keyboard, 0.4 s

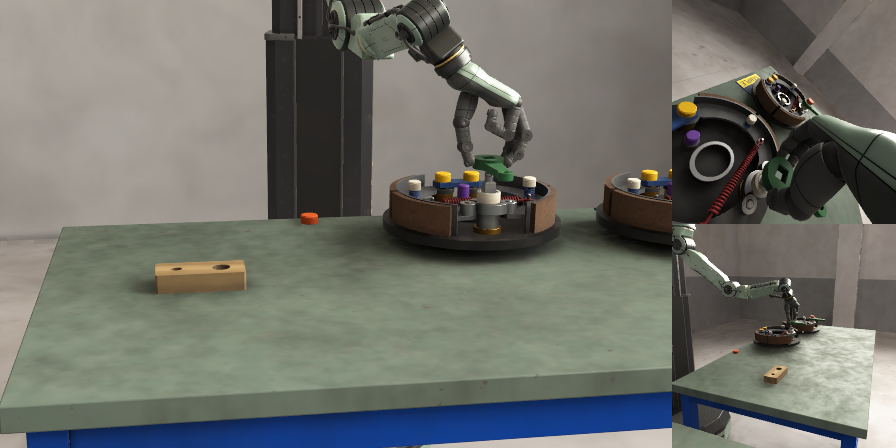R 263 355 1781, 1 100 -8, 99 1 15, 45, tips 20 24 149, 31 88 150, 7 87 150, -13 52 68. Base. Camera 1349, 0 26 97, 100 0 0

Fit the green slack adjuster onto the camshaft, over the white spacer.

> d4 f5 s1 x15
